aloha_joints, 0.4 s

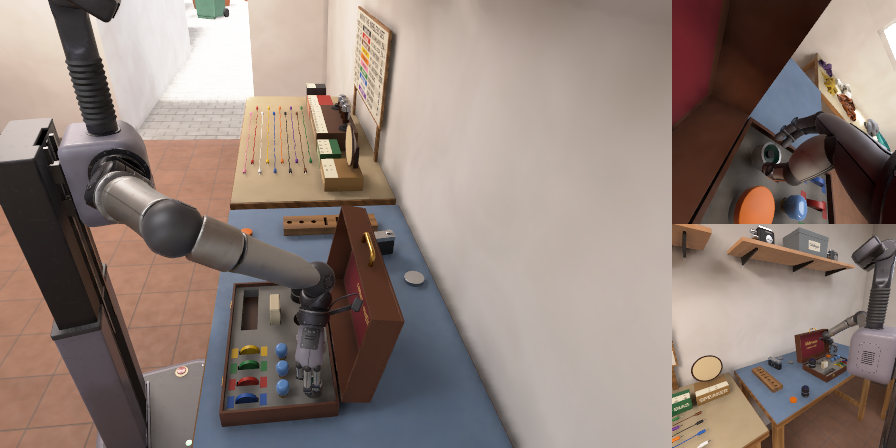R joints 135 68 9 92 78 77 -41, 374 -509 75, 1 0 -100, -49 -87 -1, 32, tips 12 17 104, 20 62 105, 6 62 105, -8 34 55. Torso joints 832. Base. Camera 194 -1010 803, 32 77 -56, 93 -36 4
[2.350, 1.181, 0.159, 1.602, 1.360, 1.352, -0.713, 0.40, 0.012, 0.017, 0.104, 0.020, 0.062, 0.105, 0.006, 0.062, 0.105, -0.008, 0.034, 0.055, 0.832, 0.000, 0.000, 0.000]

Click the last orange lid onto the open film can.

[2.490, 1.191, 0.113, 1.705, 1.339, 1.429, -0.726, 0.63, 0.012, 0.005, 0.105, 0.020, 0.073, 0.105, 0.006, 0.074, 0.105, -0.008, 0.034, 0.055, 0.832, 0.000, 0.000, 0.000]
